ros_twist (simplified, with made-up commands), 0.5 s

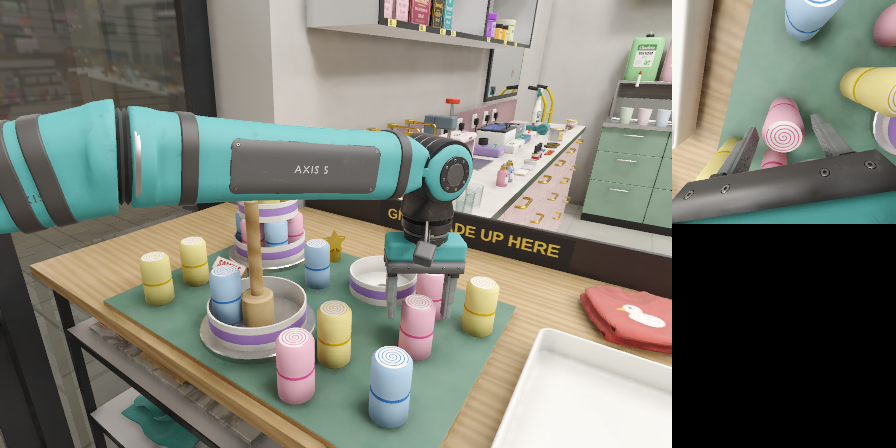R 802 -89 94, 0 0 -100, -82 57 0, 73. Camera 384 -461 446, 53 76 -36, 82 -57 1

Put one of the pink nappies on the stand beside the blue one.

twist: {linear: {x: 0.000, y: 0.003, z: 0.044}, angular: {x: 0.00, y: 0.00, z: 0.00}}
gripper: {position: 0.047}
